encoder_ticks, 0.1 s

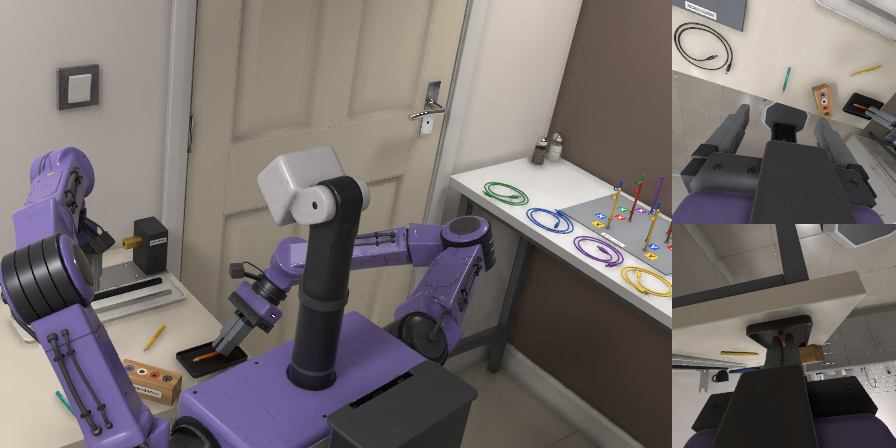R joints 128 71 36 116 -32 -51 127, 458 -204 25, 10 67 -74, -99 15 0, 6. L joints 152 13 38 86 2 -95 65, 502 106 241, 0 0 -100, 0 -100 0, 94. Torso joints 628. Camera -627 780 1135, 57 -66 -49, -70 -70 13
3508,2858,2460,3366,1684,1465,3490,6,3779,2193,2478,3025,2069,969,2785,94,628

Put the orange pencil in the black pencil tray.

3502,2856,2460,3364,1683,1470,3485,0,3779,2193,2479,3025,2069,969,2785,94,628
